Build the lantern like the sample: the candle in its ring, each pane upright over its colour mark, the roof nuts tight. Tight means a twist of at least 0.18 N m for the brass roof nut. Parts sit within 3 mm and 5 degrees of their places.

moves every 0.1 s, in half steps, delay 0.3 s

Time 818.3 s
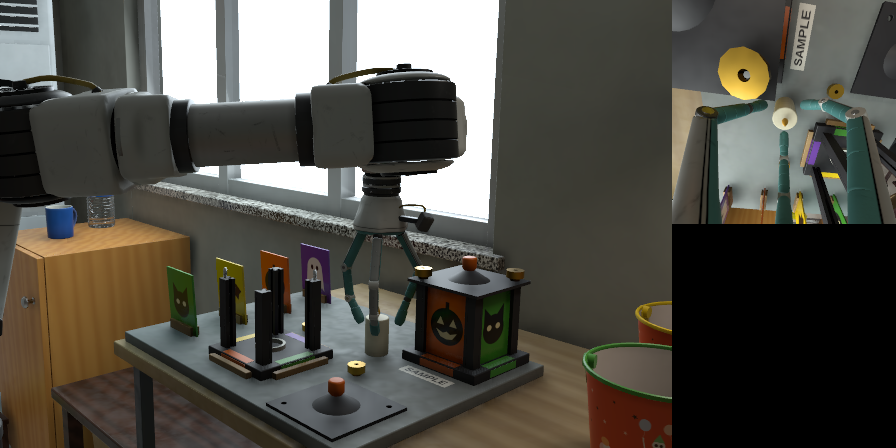C510 R518591517500600500406500467058t500465700i530518700m470518700e516509429

R496496499
R496494499
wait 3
Rt500503500i497498500m503498500
Rt500505500i495497500m505497500
Rt500505500
Rt500505500i495497500m505497500
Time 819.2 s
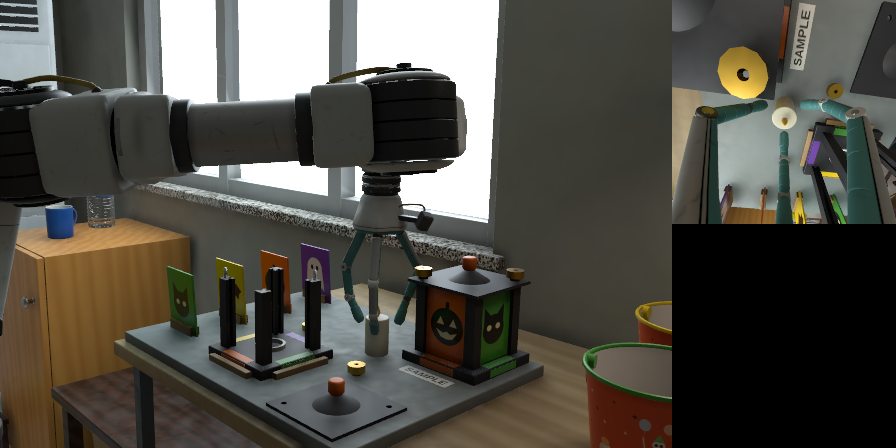C510 R518590517500600500406500467058t500465700i530518700m470518700e516509429

Rt500505500i495497500m505497500
Rt500505500i495497500m505497500
Rt500505500i495497500m505497500
Rt500505500i495497500m505497500
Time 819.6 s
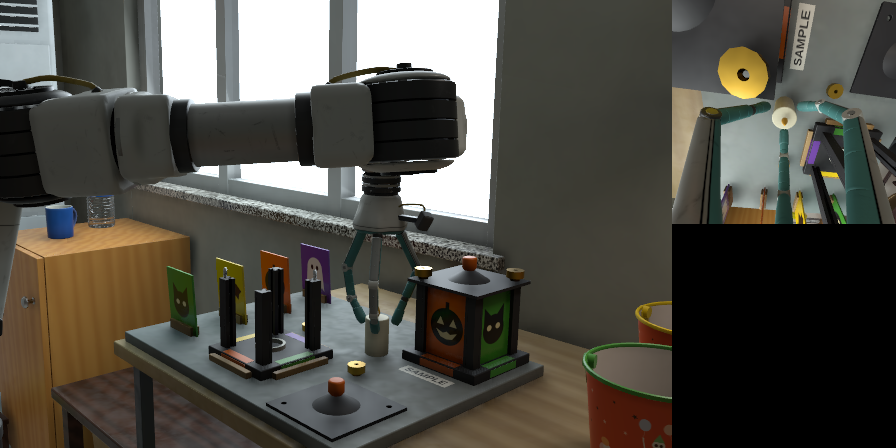C510 R518590517500600500406500467046t500471700i525515700m475515700e516508429

Rt500501500i499500500m501500500
Rt500508497i490494496m510494496
Rt500515495i480489492m520489492
Rt500521493i472484489m528484489
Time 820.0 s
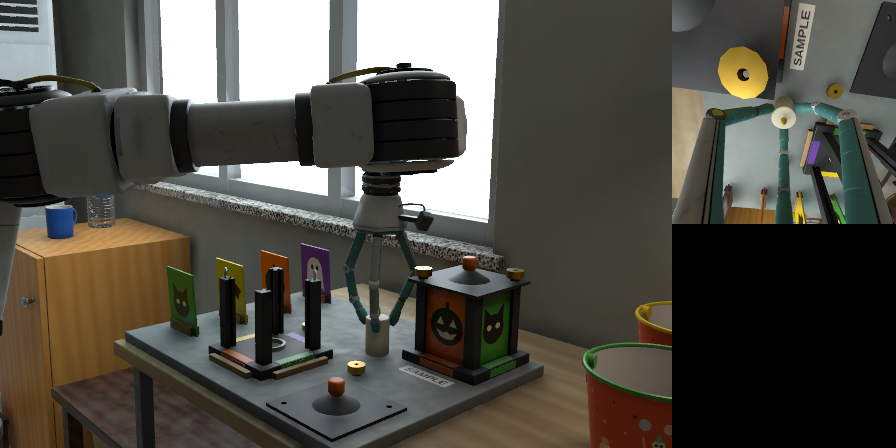C510 R518590517500600500406500467035t500476700i521512700m479512700e516508429

R496496499i473485489
R496484499
R496464501
R496430501
R494394500499498498500
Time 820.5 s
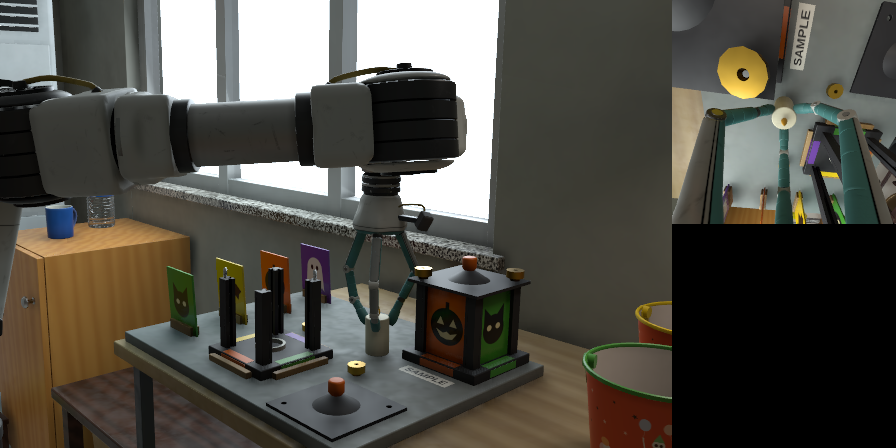C510 R518590517500600500406500467032t500478699i519511699m481511699e516509429

R483358499500496500500
R467334496500492500500e491436499
R436332491500484500500e487434500
R405346486498476501500e488438502
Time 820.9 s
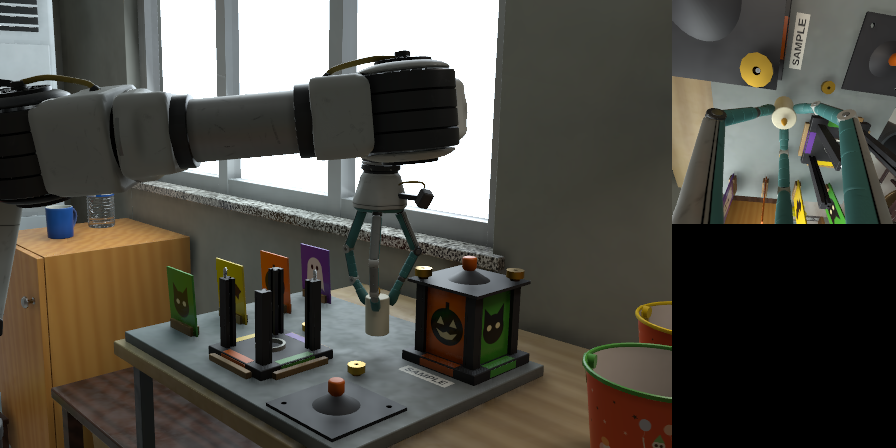C510 R518582517500600500406500467032t500478699i519511699m481511699e516506428

R368384481498466501500e489452506
R345426480498458501500e492466509
R342482479498458501500e499488509
R357534481498462501500e504508511
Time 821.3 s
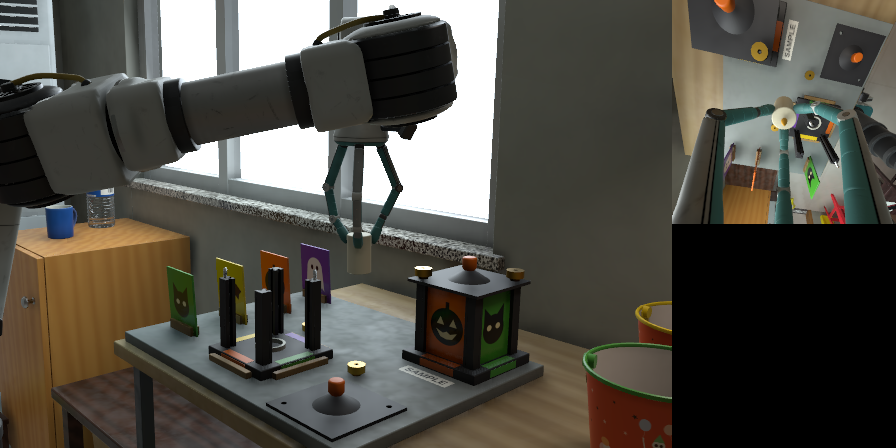C510 R508554516500600501409500458032t500478699i519511699m481511699e514495428

R388592484499470503500e509530508
R419634488501478502500
R449648493
R471642495501494502500
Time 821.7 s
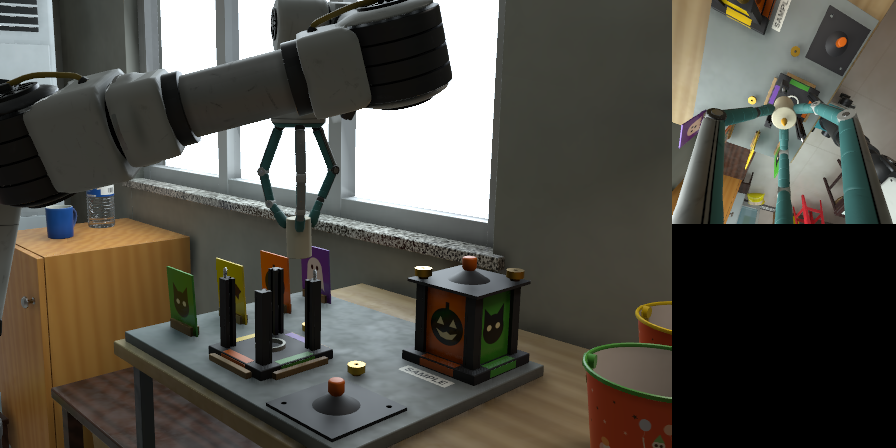C510 R484552513500600500421500439032t500478699i519511699m481511699e514491431

R486612496
R493580498
R496544499
hold
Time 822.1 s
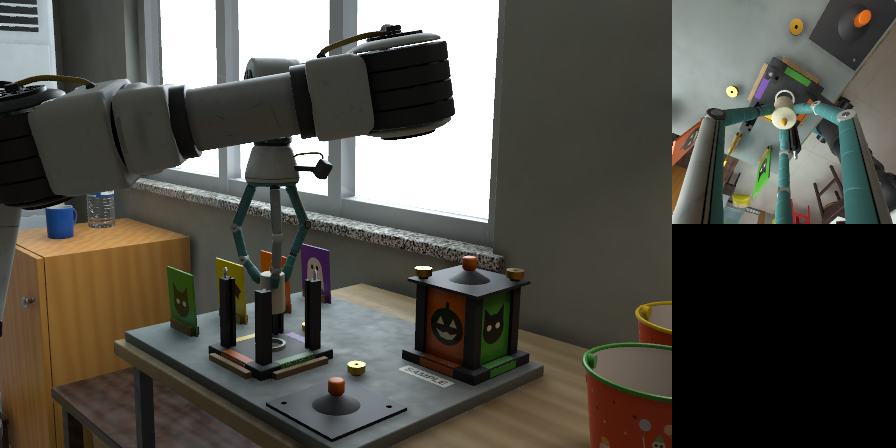C510 R477572512500600500425500434032t500478699i519511699m481511699e515499433

hold
hold
hold
hold
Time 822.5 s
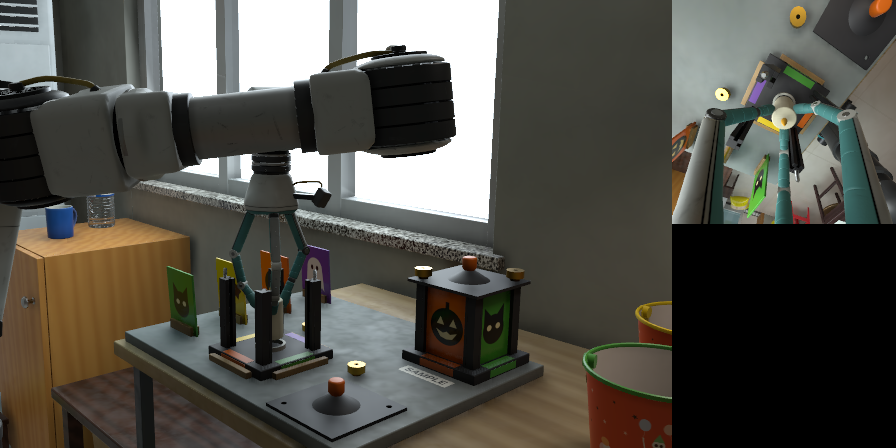C510 R476582512499600500425499433032t500478699i519511699m481511699e516504433

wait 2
R496504499
R494510500
R494512500
R496512501
R496508501
R496508501
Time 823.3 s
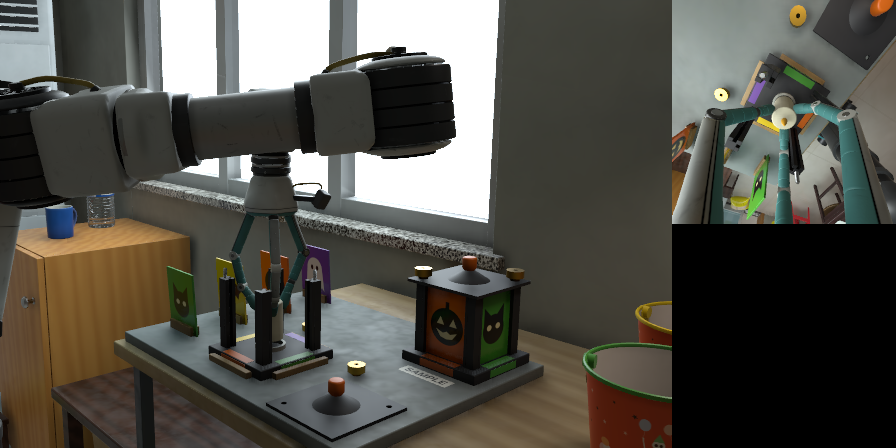C510 R476583512499600500425499434032t500478699i519511699m481511699e516505433

R496508501
R496510499
hold
hold
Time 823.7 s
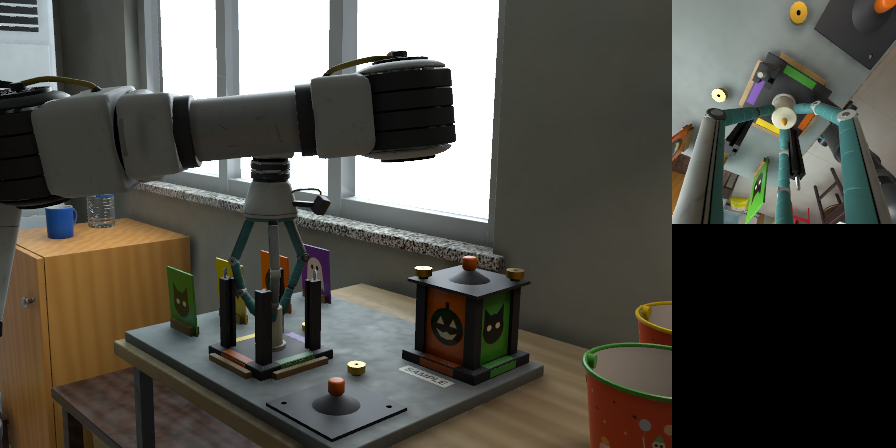C510 R476585512499600500425499433032t500478699i519511699m481511699e516506434

hold
R498500501t500514496i480489493m521489493
Rt500505499i493496498m507496498
Rt500499500i501500500m499500500
Rt500499500i501501500m499501500
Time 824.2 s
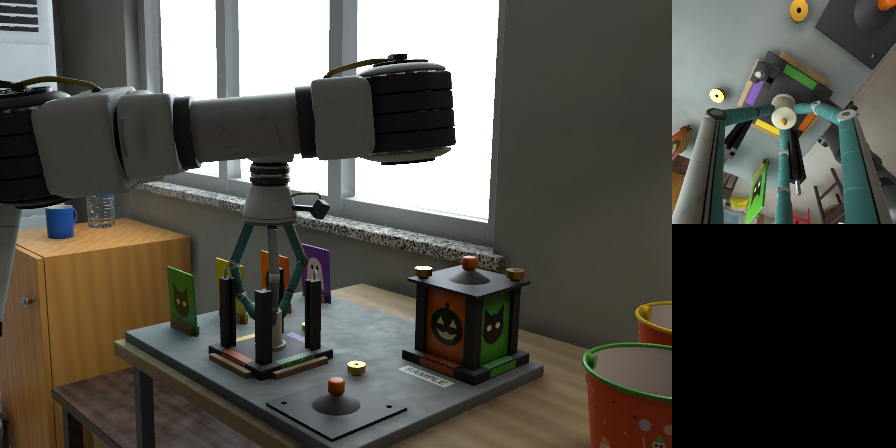C510 R475586512499600500425499433032t500478699i519511699m481511699e516506434

Rt500498500i501501500m499501500
Rt500498500i502501500m498501500
Rt500494500i505503500m495503500
Rt500495500
hold
Rm499500500
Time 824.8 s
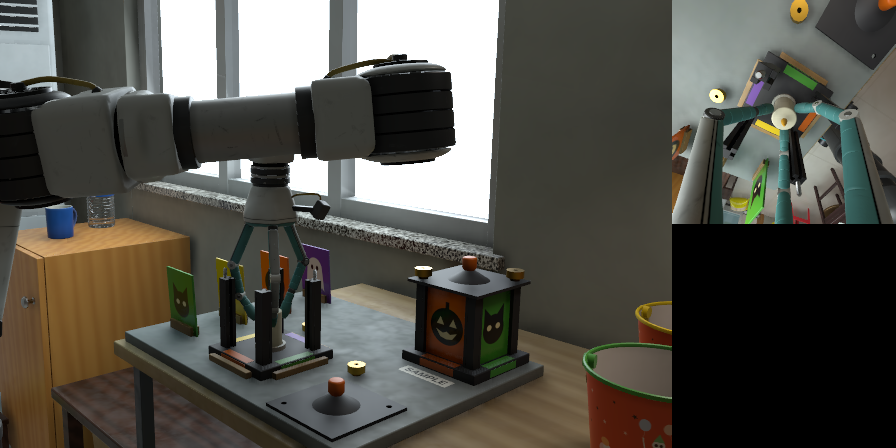C510 R476587512499600500425499433038t500475699i522513699m478513700e516506434

R497494499
R497482499
R498464501
R496432501e496470493
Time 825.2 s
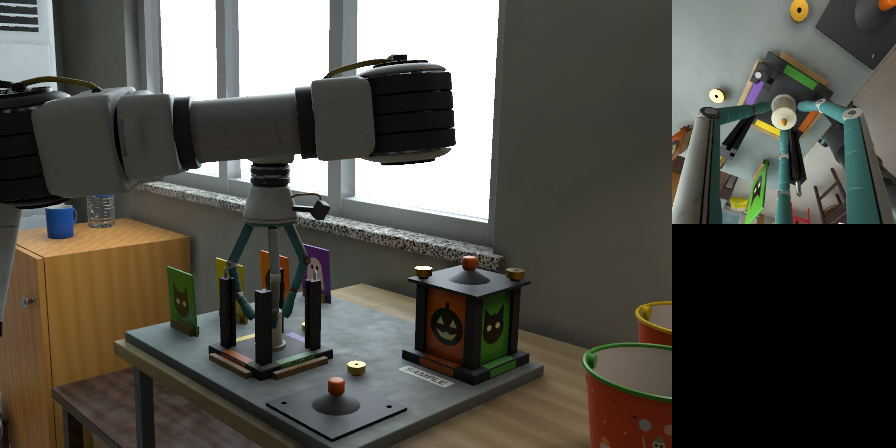C510 R476587512499600500425499433048t500470699i526515700m474515700e516506434

R493402504e494454494
R475382514e491442511
R452380528501500497500
R416406552t500499501
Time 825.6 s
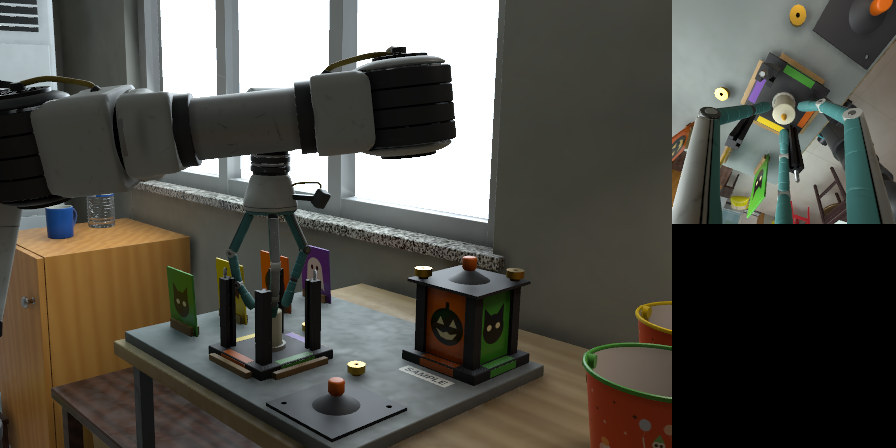C510 R476582512499600500425499433048t500470699i526515700m473515700e516504433

R385440575503500495500
R359480589503500495500
R346508598504500494500e450466665
R352526594504500494500e441478662
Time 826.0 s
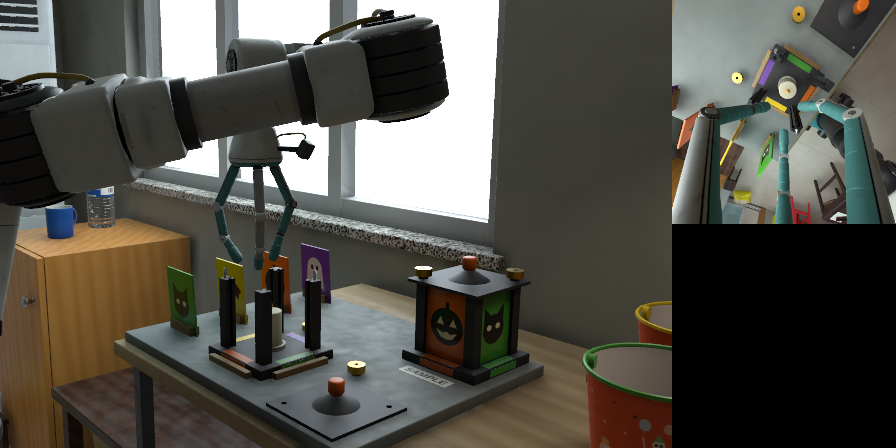C510 R468564517500600501425501433048t500470700i526515700m473515700e514495439

R365530583
R394528563503500497500
R426524545504500499500
R457524524
